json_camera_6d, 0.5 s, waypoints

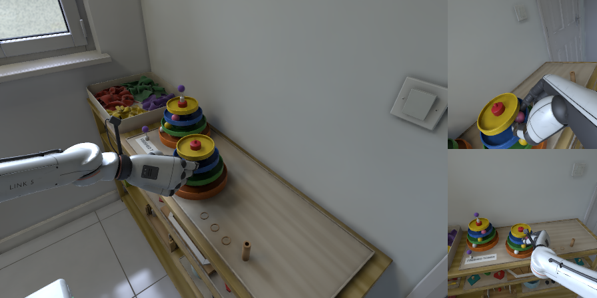R -121 42 816, 30 -2 95, 93 24 -29, 17, tips 22 40 177, 22 96 178, 9 62 96, -14 59 86, -31 57 77. Base. Camera 663, 2 -79 -61
{"arm": {"position": [-0.121, 0.042, 0.816], "rotation": [0.228, -0.969, -0.092, 0.926, 0.245, -0.288], "gripper": 0.017, "thumb": [0.022, 0.040, 0.177], "index": [0.022, 0.096, 0.178], "middle": [0.009, 0.062, 0.096], "ring": [-0.014, 0.059, 0.086], "little": [-0.031, 0.057, 0.077]}, "base": [0.000, 0.000, 0.000]}

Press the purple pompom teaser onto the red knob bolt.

{"arm": {"position": [-0.128, 0.043, 0.794], "rotation": [0.227, -0.970, -0.091, 0.926, 0.244, -0.289], "gripper": 0.018, "thumb": [0.021, 0.040, 0.177], "index": [0.021, 0.096, 0.178], "middle": [0.009, 0.062, 0.096], "ring": [-0.014, 0.059, 0.085], "little": [-0.031, 0.057, 0.077]}, "base": [0.000, 0.000, 0.000]}
